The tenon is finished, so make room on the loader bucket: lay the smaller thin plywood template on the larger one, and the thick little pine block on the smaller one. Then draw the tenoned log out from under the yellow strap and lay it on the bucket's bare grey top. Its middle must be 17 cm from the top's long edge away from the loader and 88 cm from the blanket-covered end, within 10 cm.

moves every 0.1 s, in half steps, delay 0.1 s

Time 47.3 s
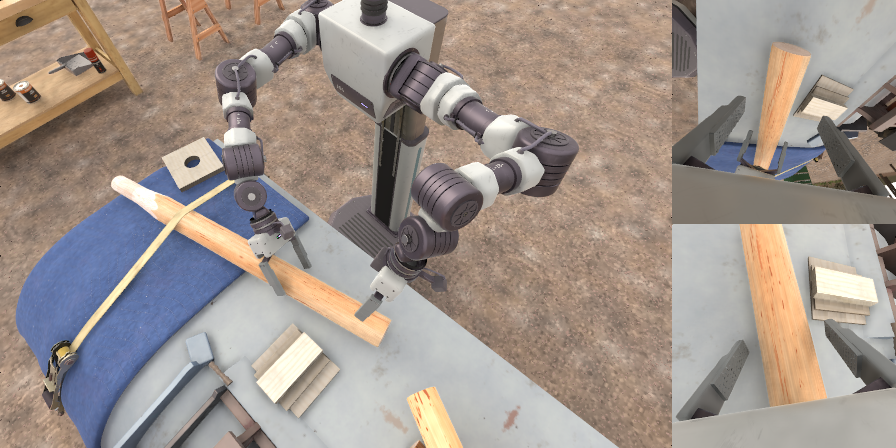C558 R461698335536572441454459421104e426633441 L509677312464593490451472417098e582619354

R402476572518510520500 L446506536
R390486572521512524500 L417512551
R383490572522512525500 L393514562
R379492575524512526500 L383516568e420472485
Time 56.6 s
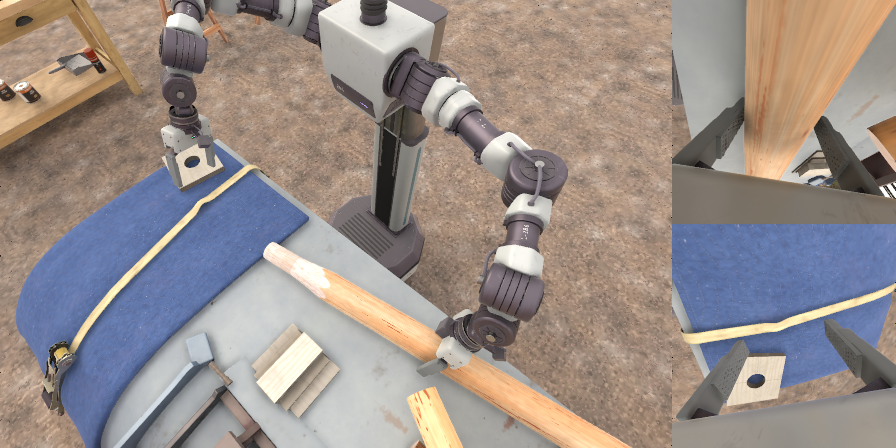C558 R397675397484595474452469418104e410597477 L542711289464593492447473420088e586634353

R500498504 L509474505
L517452507
L523434509
L523418509
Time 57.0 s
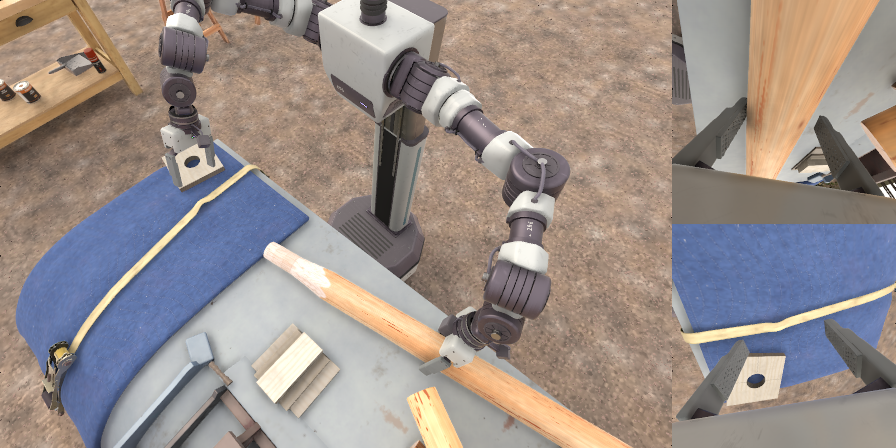C558 R397675397484595474452469418104e410597478 L544705290463593492447473420088e587632354

L517412507e486454501
L506418506e478448498
L501432505e478448501
L501458505e481462500
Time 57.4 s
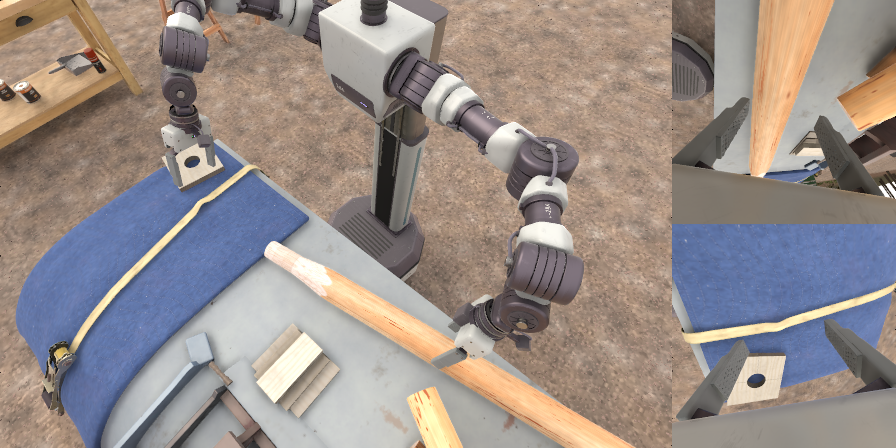C558 R397675398484595473452469418104e410597478 L546691290463593492447472420088e586626354

L502480504e487482499
hold
hold
L500498504
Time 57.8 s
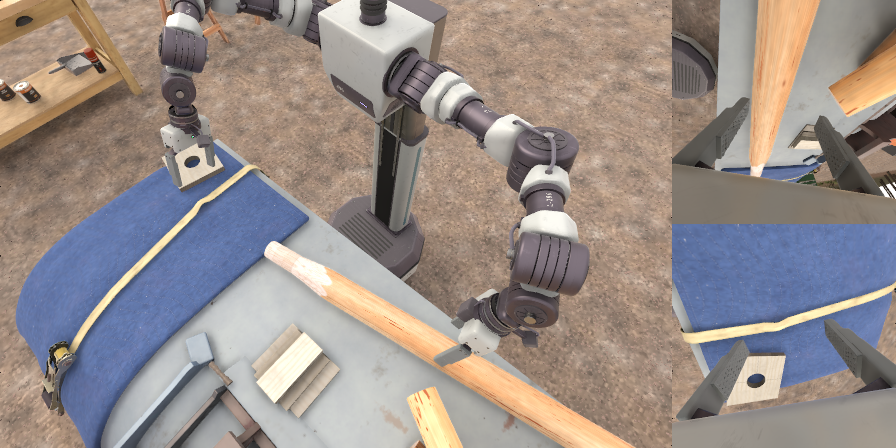C558 R397675398484595473452469418104e410597477 L547686290464593492447473420088e585621354

L499500506500500500503
L502520508498498499500
L507544511498498496500
L510570511496496495500
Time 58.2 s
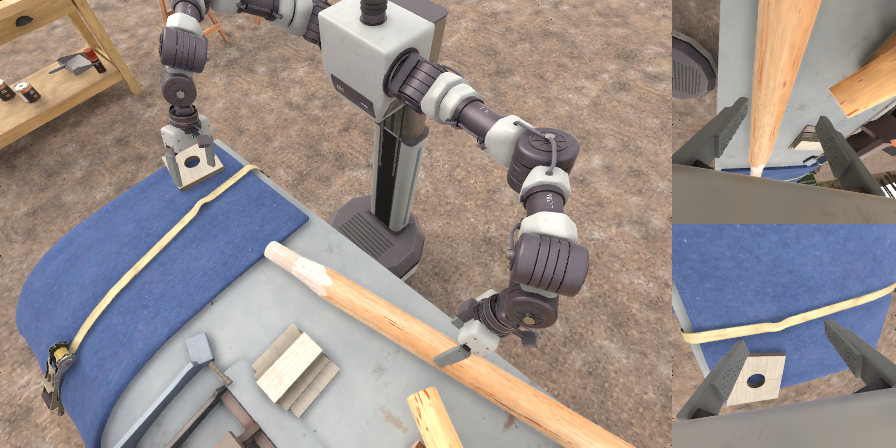C558 R397675398484595473452469418104e410597478 L547689291464593492447473420091e587624355

L507582509494496494500
L499578506e510542499
L489562503e497532494
L484548500e487522490
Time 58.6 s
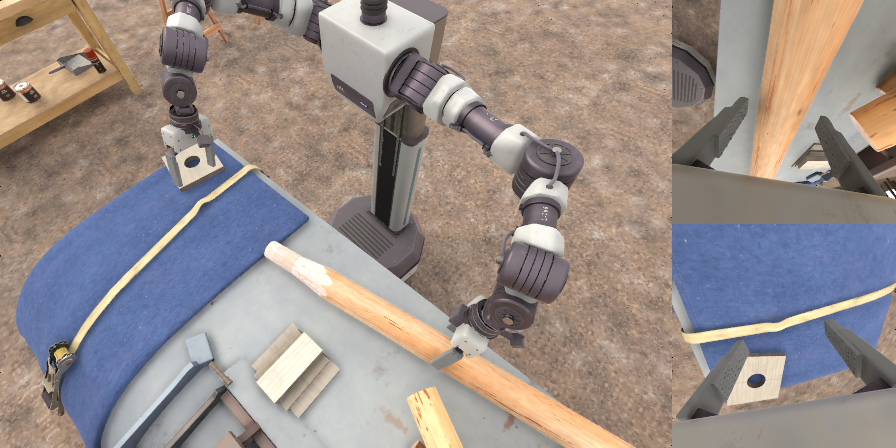C558 R397675397484595473452469418104e410597477 L547704291467594489448472419091e591633356

L484538500
L490522501
L498506503500500500500
L502498504
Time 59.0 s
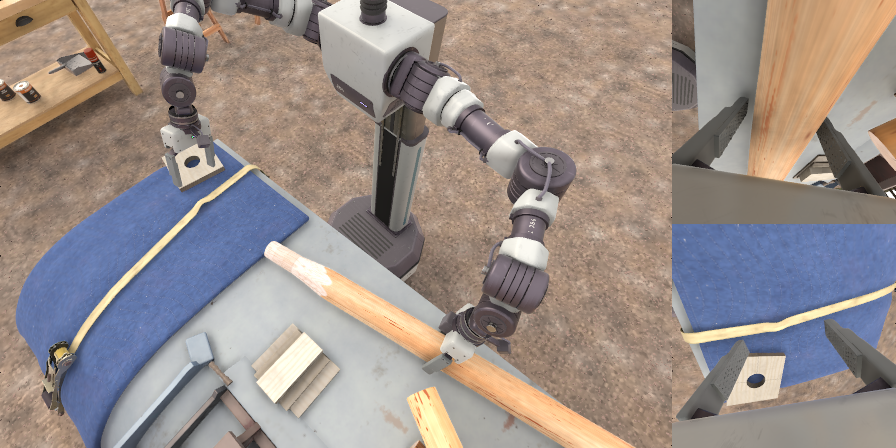C558 R397675398484595474452469418104e410596477 L545711290467594489448472419091e590635355

hold
hold
L500496504500500500464
hold
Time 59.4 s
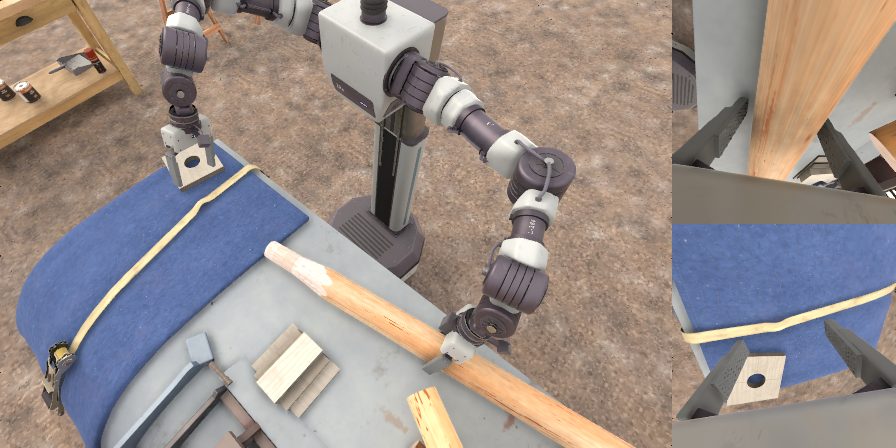C558 R397675398484595473452469418104e410596477 L545711290468594489448473419090e590635355

hold
hold
hold
hold
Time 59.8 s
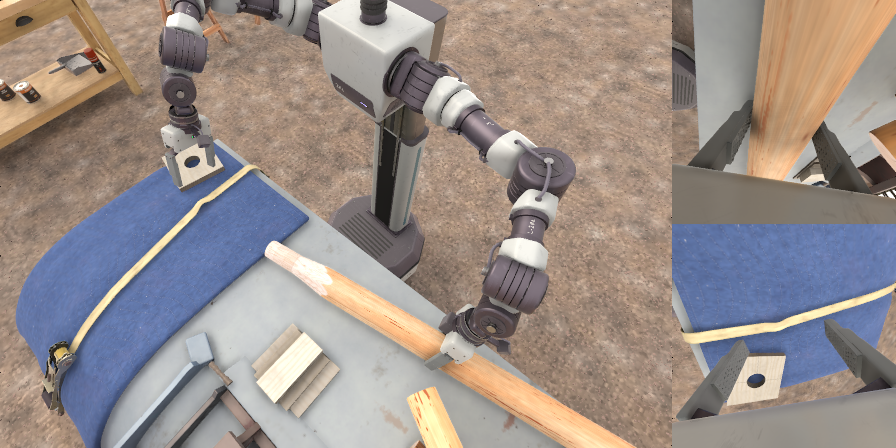C558 R397675398484595473452469418104e410596477 L545711291467594489448473419071e590635355

hold
hold
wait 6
L495490501
L489484498500498500500
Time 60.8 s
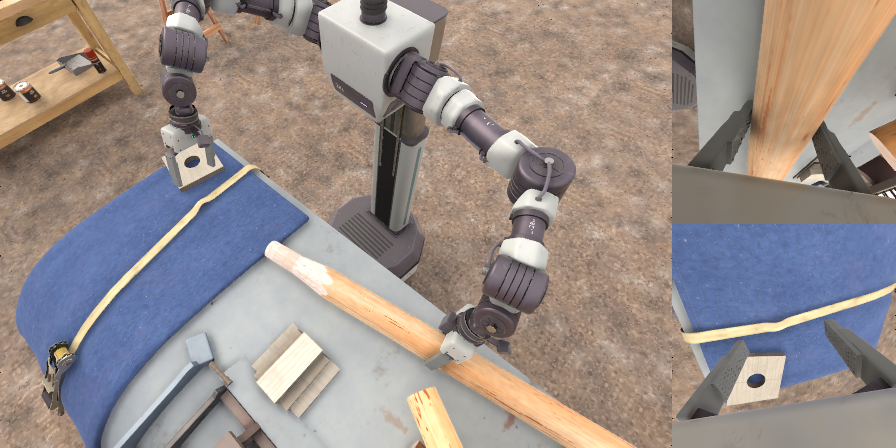C558 R397675398484595473452469418104e410597477 L545711291468594489448473419071e590635355

L476482493498496499500
L465482489497494501500
L459482490497494501500
L463484492499494502500
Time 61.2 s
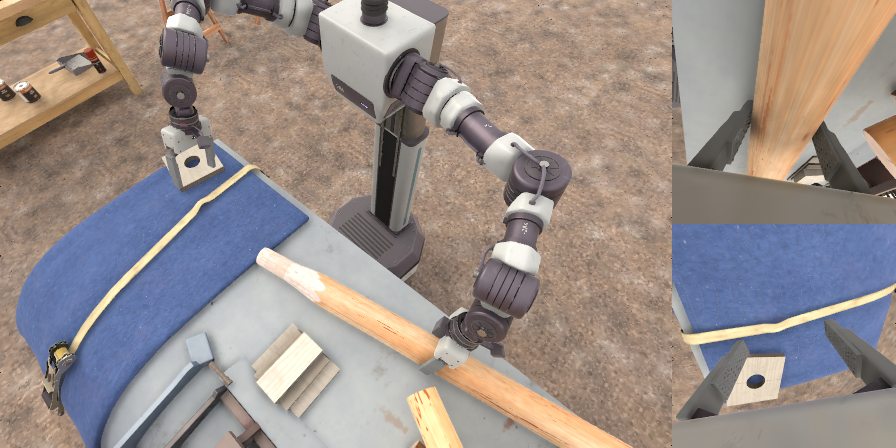C558 R397675397484595474452469418104e410596478 L540711288469594488451473417071e587633353

L476488497
L490496501
hold
hold
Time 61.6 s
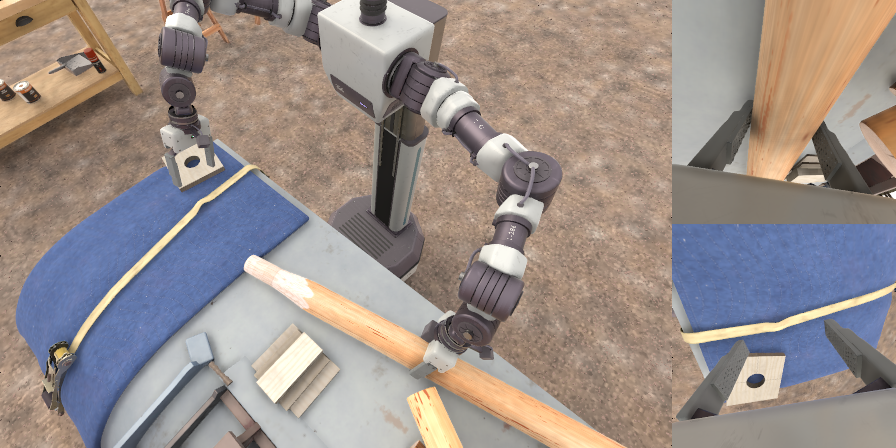C558 R397675397484595473452469418104e410596478 L536711286469594487453473416071e583633351

hold
L501494505
hold
L501494505499500502517
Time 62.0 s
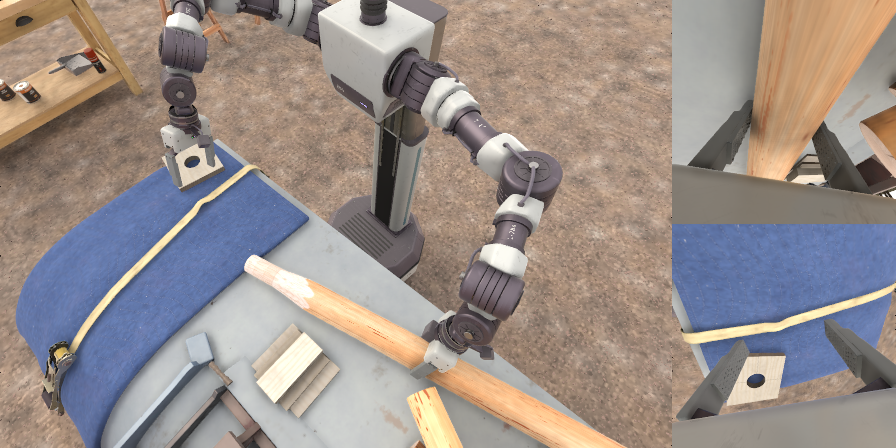C558 R397675397484595474452469418104e410596478 L536711286469594487453473416071e583633351

hold
hold
hold
hold
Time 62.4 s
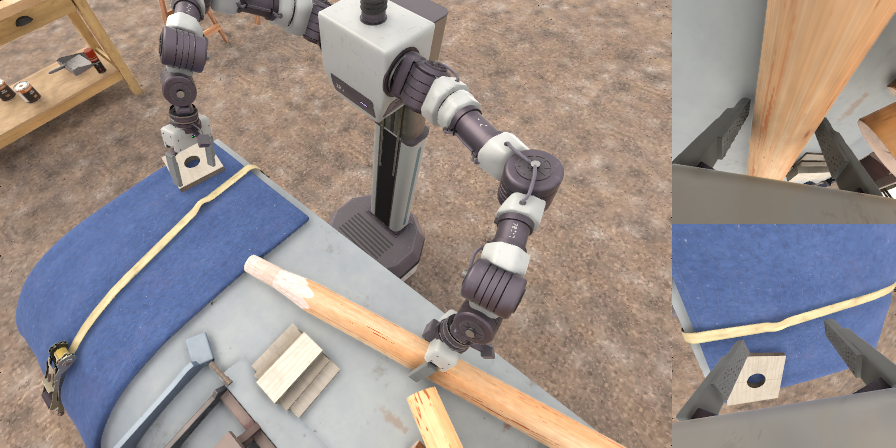C558 R397675398484595473452469418104e410596478 L536710286468594487453472416088e583633352

hold
hold
hold
L503488506
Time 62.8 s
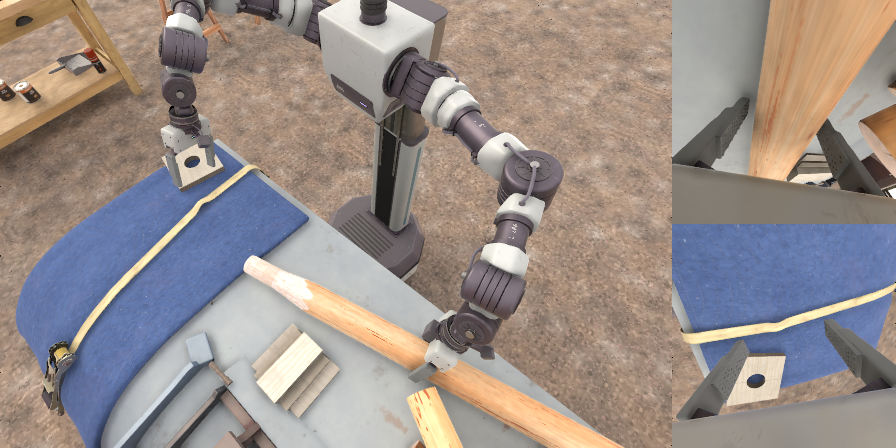C558 R397675397484595474452469418104e410596477 L536711286468594487453472416088e583633352

L508474507
L513456510
L521436512
L521422512
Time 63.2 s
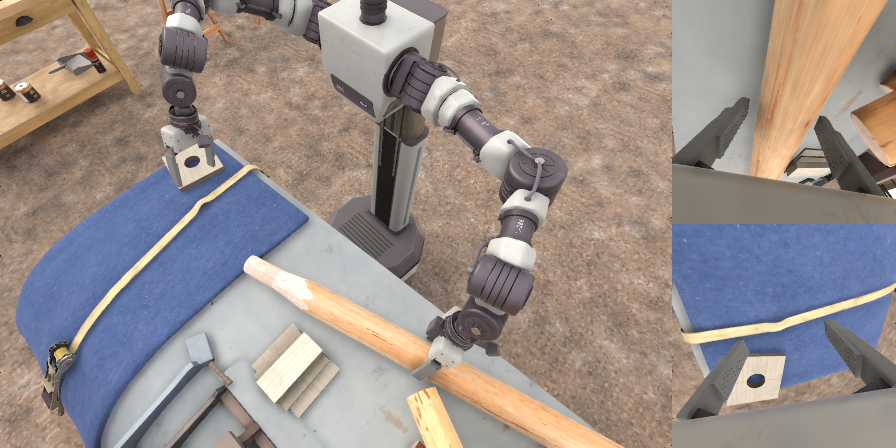C558 R397675397484595474452469418104e410596478 L539703287468594487453472416088e585631353

L514414511
L505422508
L500436504
L500460504
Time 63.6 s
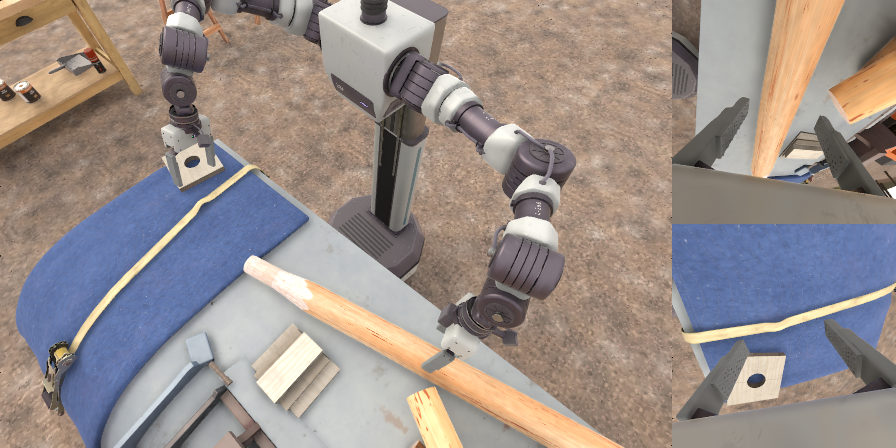C558 R397675398484595473452469418104e410596477 L541689288468594487453472416088e584626353

L501480503
hold
hold
hold
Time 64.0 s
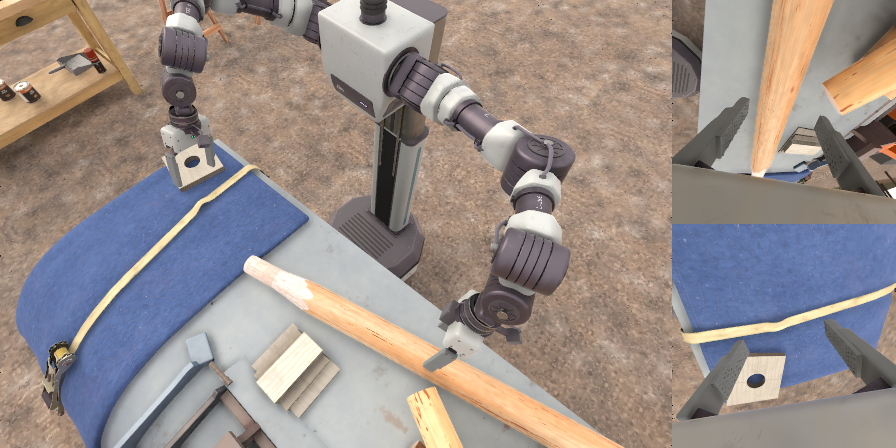C558 R397675398484595474452469418104e410596477 L541686288468594487453472416088e583624353

hold
hold
hold
hold
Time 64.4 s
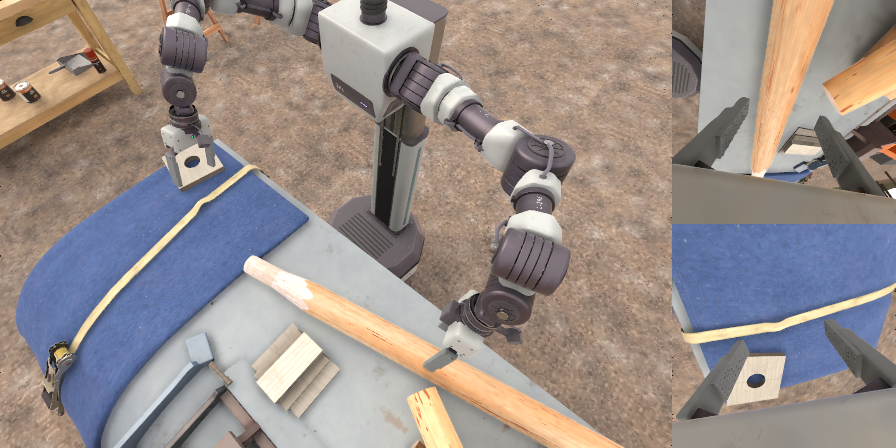C558 R397675398484595473452469418104e410596477 L541686288468594487453472416088e583624353

hold
hold
hold
hold
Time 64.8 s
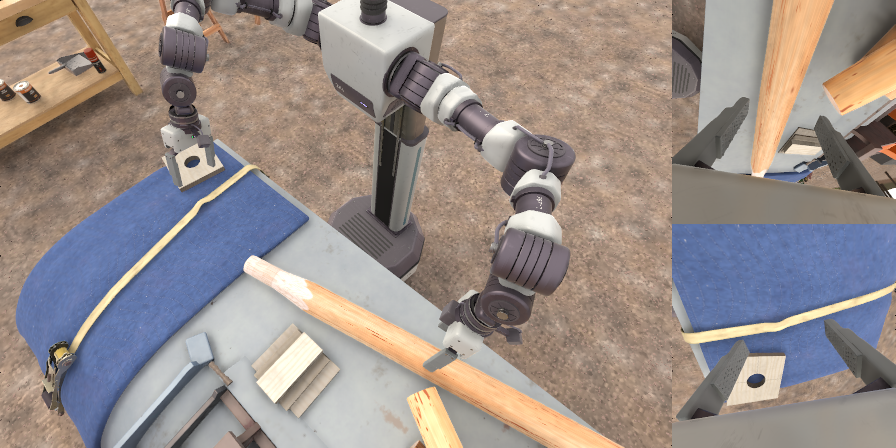C558 R397675398484595473452469418104e410596477 L541686288468594487453472416088e583624353

done
